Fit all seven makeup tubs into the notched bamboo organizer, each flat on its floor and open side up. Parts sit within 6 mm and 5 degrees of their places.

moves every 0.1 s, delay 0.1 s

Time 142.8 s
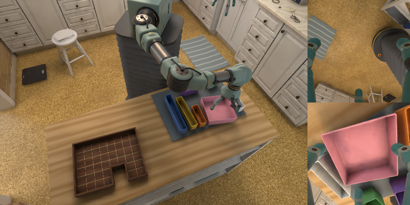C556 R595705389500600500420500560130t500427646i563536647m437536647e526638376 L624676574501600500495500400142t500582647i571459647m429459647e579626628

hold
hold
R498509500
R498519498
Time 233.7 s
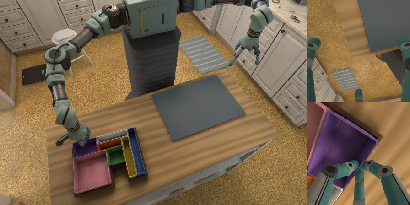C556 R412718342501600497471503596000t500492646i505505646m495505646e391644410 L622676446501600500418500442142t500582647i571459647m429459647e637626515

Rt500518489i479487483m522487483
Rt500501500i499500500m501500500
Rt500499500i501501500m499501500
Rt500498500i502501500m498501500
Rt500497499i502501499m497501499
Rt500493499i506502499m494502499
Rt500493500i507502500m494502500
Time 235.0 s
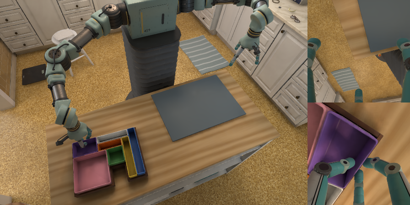C556 R412718342501600497471503596018t500483646i514509646m486508647e391644410 L622676446501600500418500442142t500582647i571459647m429459647e637626515

R500484501t500491500i508504500m492505500
R501468502t500483500i515508500m485509500
R504453507t500477500i521512500m479512500
R509450515t500474500i524513500m476513500
R517455527501500500500t500474500i525514500m476514500
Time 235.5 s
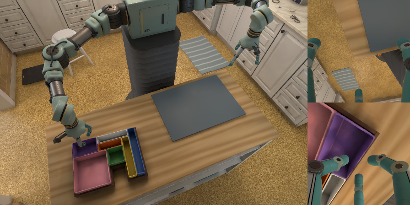C556 R413710342501600497471503596048t500467646i527516646m473516647e389640411 L622676446501600500418500442142t500582647i571459647m429459647e637626515

R525463538t500474500i525514500m476514500
R531472546t500473500i524514500m476514500
R534479550502500500500t500478500i522512499m478513499
R534484552t500487500i514508499
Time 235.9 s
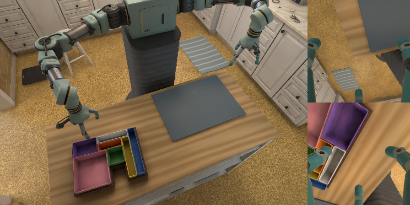C556 R421696354501600497471503596117t500433647i557533647m443533648e383633416 L622676446501600500418500442142t500582647i571459647m429459647e637626515

R534486552502500501500t500492499
R534488550
R532489547t500499500e500495500
R525492537e501495499
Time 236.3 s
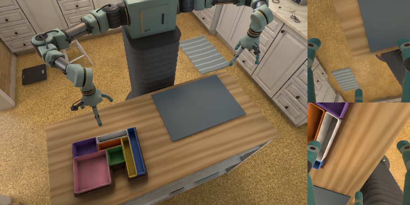C556 R433690373500600499471501596142t500418646i571541646m429541646e379632419 L622676446500600500418500442142t500582647i571459647m429459647e637626515

R517494526
R508497514
R503498506
hold
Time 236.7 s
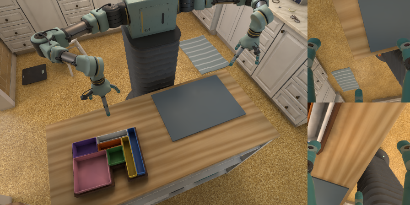C556 R440688383500600499471501596142t500418647i571541646m429541646e379631419 L622676446500600500418500442142t500582647i571459647m429459647e637626515

hold
hold
hold
hold
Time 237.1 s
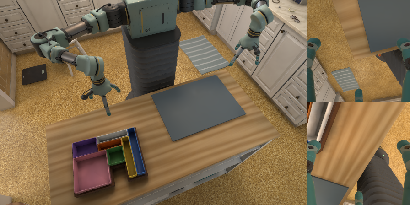C556 R440688383500600500471500596142t500418647i571541646m429541646e379631419 L622676446500600500418500442142t500582647i571459647m429459647e637626515

hold
hold
hold
hold
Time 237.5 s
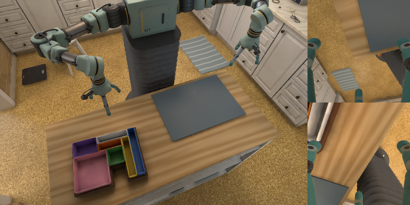C556 R440688383500600500471500596142t500418647i571541646m429541646e379631419 L622676446500600500418500442142t500582647i571459647m429459647e637626515

done
